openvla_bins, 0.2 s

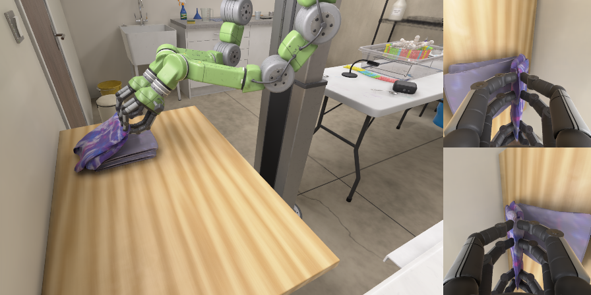R -356 -126 869, -67 73 10, 59 45 67, 1, tips 18 -11 145, 18 6 142, -18 7 142, -18 -11 145. L -302 -65 779, -67 74 10, -59 -44 -67, 1, tips 18 10 145, 18 -7 143, -18 -8 143, -18 11 145. Base. Camera 518, 1 -82 -57

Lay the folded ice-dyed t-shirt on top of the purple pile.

134 132 135 127 126 130 1 128 128 128 128 128 128 128 128 128 128 128 128 134 132 135 127 126 131 0 128 128 128 128 128 128 128 128 128 128 128 128 128 128 128
